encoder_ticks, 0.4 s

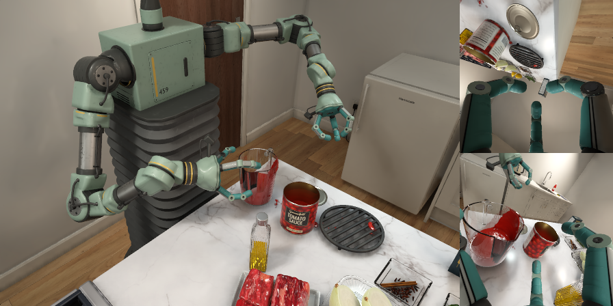R joints 13 27 -17 128 -132 61 -125, 465 -48 171, 51 84 -19, 85 -53 -4, 130, tips 0 -110 127, 47 27 147, -47 28 146. L joints 94 72 -108 115 -118 32 160, 548 285 165, 63 -44 -64, -16 74 -66, 35, tips 0 26 132, 22 -12 133, -22 -13 133. Torso joints 469. Camera 946 -629 764, -56 60 -57, 72 69 0
2195,2355,1855,3504,547,2739,621,130,0,-110,127,47,27,147,-47,28,146,3116,2863,822,3361,700,2416,3870,35,0,26,132,22,-12,133,-22,-13,133,469

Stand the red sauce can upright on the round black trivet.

2358,2246,1784,3345,365,2767,690,130,0,-111,126,46,28,147,-46,28,147,3118,2865,822,3363,701,2417,3869,35,0,26,133,22,-12,133,-23,-13,133,468
